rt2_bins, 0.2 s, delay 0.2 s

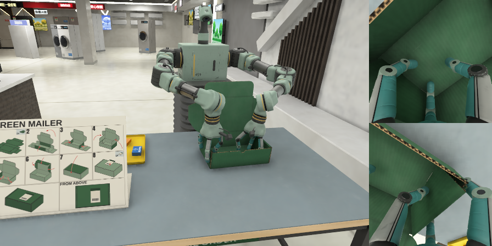R 591 -99 49, -11 6 -99, 0 -100 -7, 68, tips 0 -12 149, 50 29 147, -49 28 147. L 566 86 21, -2 -19 -98, -12 -97 19, 63, tips 0 42 146, 31 -21 146, -35 -20 146. Base. Camera 1437 -387 553, -90 18 -39, 19 98 2

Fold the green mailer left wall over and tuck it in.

0 131 127 129 128 130 128 171 128 128 128 126 128 128 129 126 128 128 128 128 128 128 128 124 128 128 128 130 128 128 127 128 128 128 128 128
